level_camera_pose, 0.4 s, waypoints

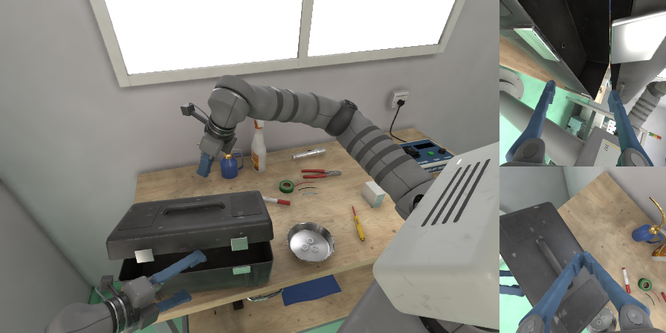R -137 435 541, -38 90 19, 30 -8 95, 0. L -156 583 312, 58 48 65, 35 -88 33, 111. Camera 726, -1 62 79, 100 2 0
R466609385462590519530492595000 L461646328558548565535412533111

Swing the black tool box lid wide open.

R496593376457585531546491589000 L459621340560561551532423554112
